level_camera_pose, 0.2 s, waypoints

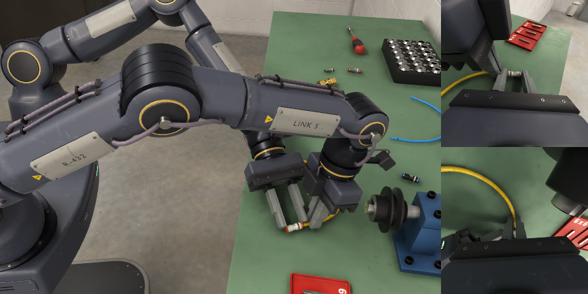R 180 563 488, -16 99 -4, 27 0 -96, 5. L 137 561 487, 27 47 -84, -95 1 -30, 32. Base. Camera 1429, 0 62 78, 100 -1 0
R545641372484599496527500404005 L534640372527547416405501470032 B500500500

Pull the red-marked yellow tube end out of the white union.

R547641372486599496527500404000 L531640371524547415404500472026
